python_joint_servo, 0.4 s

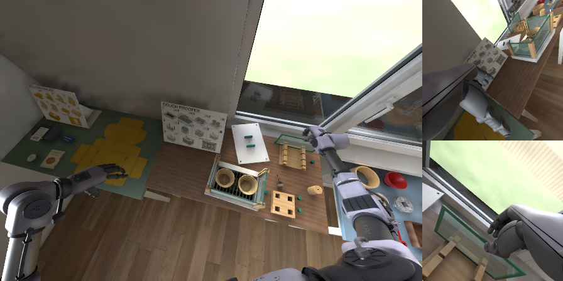R joints 1 49 64 44 -32 10, 443 -702 1031, 9 -5 -99, 90 -43 10, 20, tips 15 30 124, 22 64 126, 5 64 125, -11 40 66, -27 38 59. L joints 6 51 121 78 -82 -31, 435 339 1214, 0 0 -100, -50 87 0, 96, tips 15 12 123, 26 -105 124, 5 -106 125, -16 -106 122, -40 -102 103. Torso joints 709. Base. Head -17 63. Camera 220 -19 1802, 43 -13 -89, -30 -95 0
right.servo_j([0.023, 0.854, 1.125, 0.768, -0.562, 0.180])
right.gripper.move(0.020)
right.move_thumb(0.015, 0.030, 0.124)
right.move_index(0.022, 0.064, 0.126)
right.move_middle(0.005, 0.064, 0.125)
right.move_ring(-0.011, 0.040, 0.066)
right.move_little(-0.027, 0.038, 0.059)
left.servo_j([0.096, 0.890, 2.107, 1.358, -1.436, -0.549])
left.gripper.move(0.096)
left.move_thumb(0.015, 0.012, 0.123)
left.move_index(0.026, -0.105, 0.124)
left.move_middle(0.005, -0.106, 0.125)
left.move_ring(-0.016, -0.106, 0.122)
left.move_little(-0.040, -0.102, 0.103)
torso.move(0.709)
base.move(0.000, 0.000, 0.000)
head.move(-0.301, 1.100)

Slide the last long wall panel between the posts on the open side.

right.servo_j([0.018, 0.852, 1.129, 0.760, -0.561, 0.188])
right.move_thumb(0.015, 0.029, 0.124)
right.move_index(0.022, 0.065, 0.126)
head.move(-0.298, 1.100)
